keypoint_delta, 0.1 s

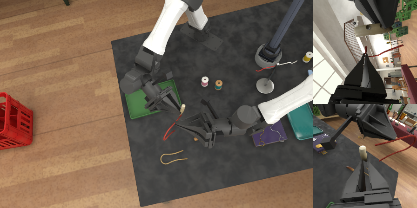R -22 915 333, 59 32 -74, -58 -47 -67, 11. L -23 863 273, -97 -22 -14, -10 82 -57, 3. Camera 1128, -10 93 37, 99 11 0

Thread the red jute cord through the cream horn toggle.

R500500500497498497503502503 L500500500501496502500504497
